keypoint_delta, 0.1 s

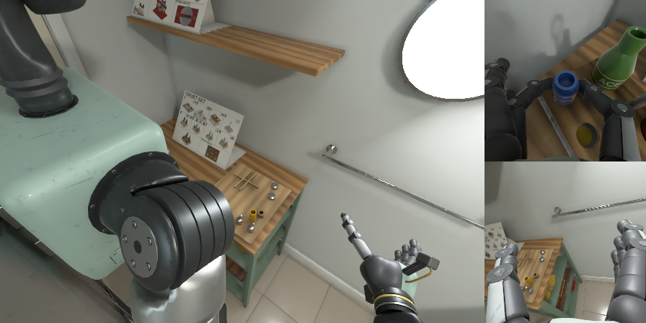R 322 459 258, 32 21 92, 90 25 -37, 126, tips 0 -75 145, 23 74 147, 0 74 147, -23 74 147. L -576 769 1009, -7 47 88, 100 2 7, 27, tips 0 24 145, 23 -77 145, 0 -21 146, -23 -78 145. Base. Camera 851, 3 68 73, 100 -4 0

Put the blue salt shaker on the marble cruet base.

R500500500500500500500500500i500500500m500500500r500500500 L500506499484499500514500502t500488496i500500500m500518493r500499500 B500500500
